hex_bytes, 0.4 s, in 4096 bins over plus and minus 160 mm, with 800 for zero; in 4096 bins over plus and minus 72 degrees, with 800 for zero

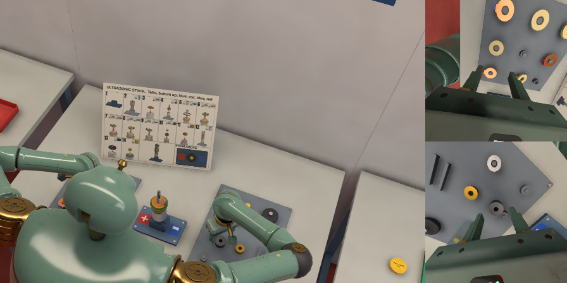R 142 1581 805, 0 100 0, -89 0 -46, 56. L -300 1554 906, 1 100 -1, 35 0 94, 56. Base. Camera 1641, 6 79 60, 100 -7 0

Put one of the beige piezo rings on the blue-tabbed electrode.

8008008008008008007D29977A68DA8008008007DF800800800
